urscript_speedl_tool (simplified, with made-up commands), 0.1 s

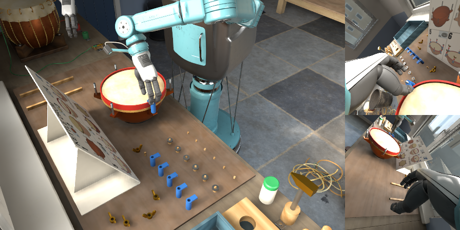R -413 579 1185, 0 100 0, 12 0 -99, 60, tips 15 9 124, 21 84 125, 4 84 125. L -83 609 778, 3 100 -3, -56 4 83, 45, tips 15 -17 125, 24 -77 126, 6 -77 126. Base. Camera 790, -1 67 75, 100 1 0

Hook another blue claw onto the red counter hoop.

right: speedl(in_tool([0.000, 0.000, 0.000, 0.00, 0.00, 0.00]), a=5)
right: rq_move(96)
right: set_thumb([0.000, 0.000, 0.000])
right: set_index([0.000, 0.000, 0.000])
right: set_middle([0.000, 0.000, 0.000])
left: speedl(in_tool([0.074, -0.123, 0.028, 0.02, 0.03, 1.22]), a=5)
left: rq_move(135)
left: set_thumb([0.000, 0.000, 0.000])
left: set_index([0.000, 0.000, 0.000])
left: set_middle([0.000, 0.000, 0.000])
set_base([0.000, 0.000, 0.00])
